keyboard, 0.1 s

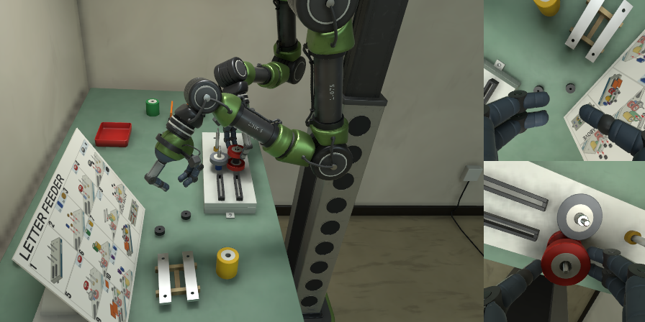R 44 657 1051, 1 100 3, -51 -2 86, 50, tips 0 -33 145, 12 34 146, -12 34 146. L -109 595 762, 0 100 0, -78 0 -62, 32, tips 0 25 130, 12 -24 131, -12 -24 131. Base. Camera 773, 5 55 83, 100 -9 0

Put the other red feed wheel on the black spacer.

R> f1 x14
